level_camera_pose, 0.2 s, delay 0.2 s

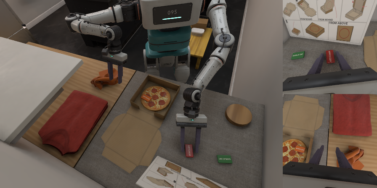R -221 639 574, -18 94 -29, -87 -1 50, 52. L 143 751 202, -7 71 -70, -100 0 10, 52. Base. Camera 770, -9 81 58, 99 11 0
R445660393482594471413499550052 L536688301493571430400500510052 B500500500

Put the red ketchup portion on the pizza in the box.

L536688301493571430400500510031
